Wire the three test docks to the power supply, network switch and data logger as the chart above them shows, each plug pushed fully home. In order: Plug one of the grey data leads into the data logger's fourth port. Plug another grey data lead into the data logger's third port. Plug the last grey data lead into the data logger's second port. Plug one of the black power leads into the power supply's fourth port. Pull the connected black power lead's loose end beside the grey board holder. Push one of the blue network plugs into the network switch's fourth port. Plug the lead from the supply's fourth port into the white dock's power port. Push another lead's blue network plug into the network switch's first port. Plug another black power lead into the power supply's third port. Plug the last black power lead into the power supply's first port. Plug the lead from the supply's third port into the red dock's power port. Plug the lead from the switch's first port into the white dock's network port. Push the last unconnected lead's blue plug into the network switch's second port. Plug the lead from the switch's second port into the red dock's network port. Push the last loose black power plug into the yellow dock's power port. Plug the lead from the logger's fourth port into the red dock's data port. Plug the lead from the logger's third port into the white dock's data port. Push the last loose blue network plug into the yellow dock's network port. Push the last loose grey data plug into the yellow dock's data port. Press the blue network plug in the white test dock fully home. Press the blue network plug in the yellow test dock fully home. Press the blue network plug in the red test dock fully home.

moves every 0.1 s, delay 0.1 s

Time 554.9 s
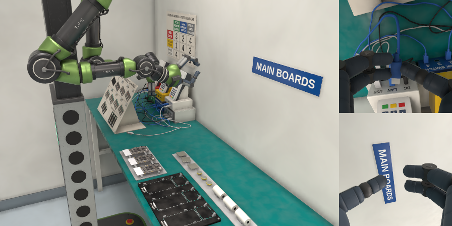C522 R528577552592481535482402493021t500480629i512518631m488519631e394563499 L469653689500600499484501599009t500514629i512488630m488489630e405590619

L482520565501487500500
L495526559499490500500
L508530551498492499500
L521529539498495499500
L525524527499497499500
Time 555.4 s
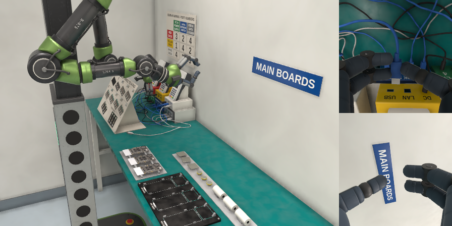C522 R528577552592481535482402493021t500480629i512518631m488519631e394563499 L463662715501600497467503594009t500514629i512488630m488489630e418590632

L520514515
hold
hold
Lt500496498i500505497m500504498
hold
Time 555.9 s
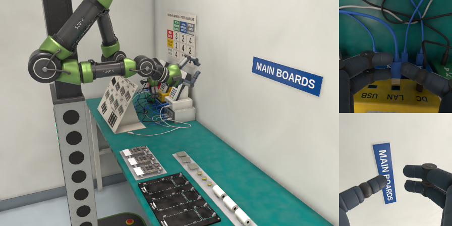C522 R529577552592481535482402493021t500480629i512518631m488519631e394563499 L470669722501600496465504594009t500514629i512488630m488489630e425589642

hold
L503500501t500496499i500504498m500503499
L506501503501501501500t500497499
L508500504
L507500503i500503498
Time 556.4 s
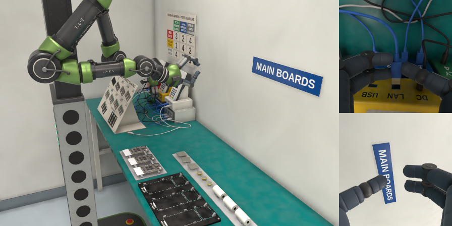C522 R528577552592481535482402493021t500480629i512518631m488519631e394563499 L471669723501600496465504594009t500515629i512488630m488489630e426588642

L506499502m500502499
L506499502
hold
hold
hold
